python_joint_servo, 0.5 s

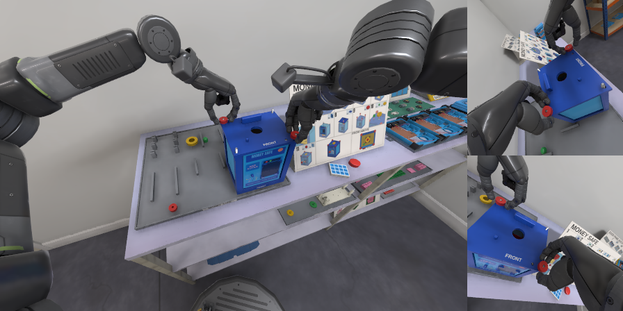R joints 135 34 -103 112 87 -70 66, 485 -64 221, 0 -2 -100, 97 25 0, 26, tips 15 26 124, 24 67 125, 6 67 125, -10 40 66, -21 39 59. L joints 121 46 -94 97 110 -63 -4, 525 131 218, 0 -1 -100, -57 82 -1, 26, tips 15 -26 124, 24 -68 125, 6 -68 125, -10 -40 66, -21 -39 59. Torso joints 189. Base. Head 12 38. Camera 154 18 472, 67 16 -73, 20 -98 -3
right.servo_j([2.355, 0.589, -1.797, 1.956, 1.511, -1.224, 1.152])
right.gripper.move(0.026)
right.move_thumb(0.015, 0.026, 0.124)
right.move_index(0.024, 0.067, 0.125)
right.move_middle(0.006, 0.067, 0.125)
right.move_ring(-0.010, 0.040, 0.066)
right.move_little(-0.021, 0.039, 0.059)
left.servo_j([2.117, 0.811, -1.633, 1.692, 1.913, -1.100, -0.072])
left.gripper.move(0.026)
left.move_thumb(0.015, -0.026, 0.124)
left.move_index(0.024, -0.068, 0.125)
left.move_middle(0.006, -0.068, 0.125)
left.move_ring(-0.010, -0.040, 0.066)
left.move_little(-0.021, -0.039, 0.059)
torso.move(0.189)
base.move(0.000, 0.000, 0.000)
head.move(0.202, 0.663)

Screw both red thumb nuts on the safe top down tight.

right.servo_j([2.294, 0.673, -1.754, 1.929, 1.615, -1.087, 0.738])
right.gripper.move(0.015)
right.move_thumb(0.015, 0.030, 0.124)
right.move_index(0.024, 0.059, 0.126)
right.move_middle(0.006, 0.061, 0.125)
right.move_ring(-0.010, 0.040, 0.065)
left.servo_j([2.234, 0.811, -1.757, 1.807, 1.715, -1.049, 0.395])
left.gripper.move(0.017)
left.move_thumb(0.015, -0.030, 0.125)
left.move_index(0.024, -0.064, 0.125)
left.move_middle(0.006, -0.061, 0.125)
left.move_ring(-0.010, -0.040, 0.065)
